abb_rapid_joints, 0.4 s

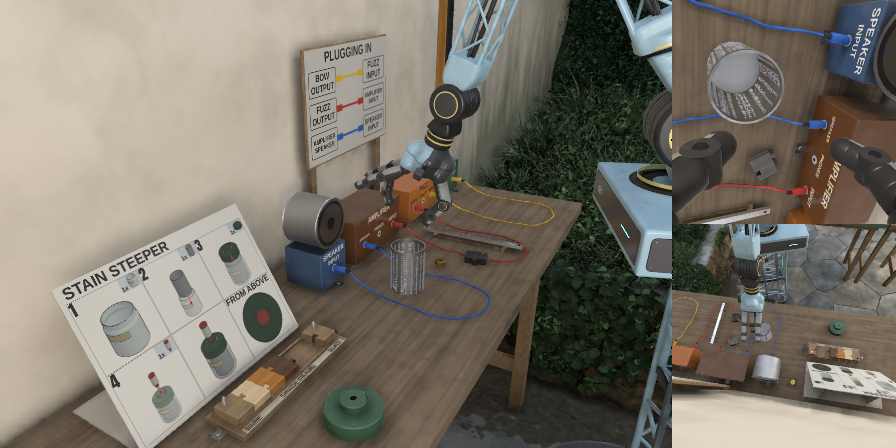R joints 6 23 -8 138 13 -3 -12, 564 -136 200, 34 -14 -93, 91 -21 36, 75, tips 0 -51 176, 30 125 157, 0 48 178, -30 124 157. Torso joints 649. Camera 452 1069 690, 21 -89 -40, -97 -22 -3
MoveAbsJ [6.0,23.3,-7.9,138.4,12.6,-2.7,-12.0], vmax, fine, tool0;
g_MoveTo 75.4;
Set_thumb [0.0,-50.6,175.7];
Set_index [30.3,124.6,157.0];
Set_middle [0.0,48.1,177.8];
Set_ring [-30.3,124.5,156.9];
Set_torso [649.4];

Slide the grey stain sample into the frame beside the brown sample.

MoveAbsJ [9.9,26.7,-12.7,132.8,22.7,7.9,-0.9], vmax, fine, tool0;
g_MoveTo 75.8;
Set_thumb [0.0,-50.1,175.6];
Set_index [30.3,124.9,156.7];
Set_middle [0.0,48.3,177.6];
Set_ring [-30.3,124.5,156.8];
